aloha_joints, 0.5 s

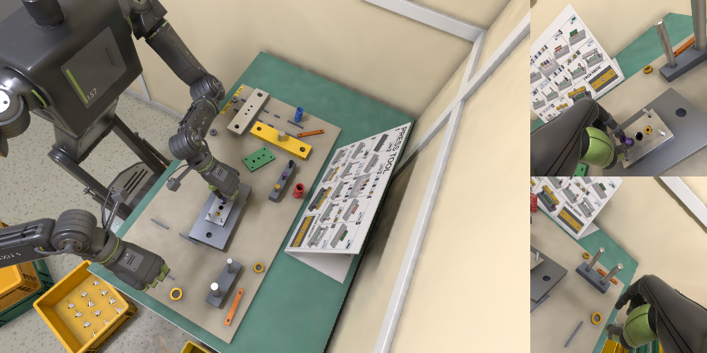R joints 65 78 -63 120 63 -65 40, 460 -329 177, 0 0 -100, 100 8 0, 14, tips 15 26 125, 15 67 125, 6 43 74, -10 41 66, -21 39 60. L joints 45 0 -59 95 6 -101 63, 485 -56 81, 0 0 -100, -100 -7 -1, 2, tips 16 -33 125, 16 -57 126, 7 -44 67, -10 -42 59, -21 -41 54. Torso joints 473. Base. Camera 719 -380 972, -16 44 -88, 89 46 7
[0.794, 0.009, -1.029, 1.663, 0.106, -1.764, 1.094, 0.02, 0.016, -0.033, 0.125, 0.016, -0.057, 0.126, 0.007, -0.044, 0.067, -0.010, -0.042, 0.059, -0.021, -0.041, 0.054, 1.129, 1.357, -1.103, 2.093, 1.103, -1.132, 0.703, 0.15, 0.015, 0.026, 0.125, 0.015, 0.067, 0.125, 0.006, 0.043, 0.074, -0.010, 0.041, 0.066, -0.021, 0.039, 0.060, 0.473, 0.000, 0.000, 0.000]

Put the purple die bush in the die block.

[0.794, 0.017, -1.051, 1.650, 0.112, -1.742, 1.115, 0.00, 0.016, -0.039, 0.123, 0.017, -0.051, 0.124, 0.007, -0.044, 0.067, -0.010, -0.042, 0.059, -0.021, -0.041, 0.054, 1.126, 1.357, -1.104, 2.094, 1.101, -1.130, 0.704, 0.15, 0.015, 0.025, 0.125, 0.015, 0.067, 0.125, 0.006, 0.043, 0.074, -0.010, 0.041, 0.066, -0.021, 0.039, 0.060, 0.474, 0.000, 0.000, 0.000]
